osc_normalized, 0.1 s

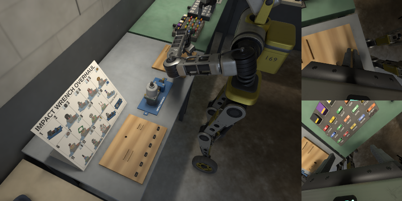R 330 -431 189, 0 0 -100, -50 -87 0, 110. L 330 -128 63, -22 -39 -89, -87 50 0, 8. Base. Camera 131 927 911, 25 -56 -79, -91 -41 0

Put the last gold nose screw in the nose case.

[0.000, 0.000, 0.000, 0.000, 0.000, 0.000, -1.00, 0.000, 0.000, 0.132, 0.000, 0.000, 0.000, 1.00, 0.000, 0.000, 0.000]
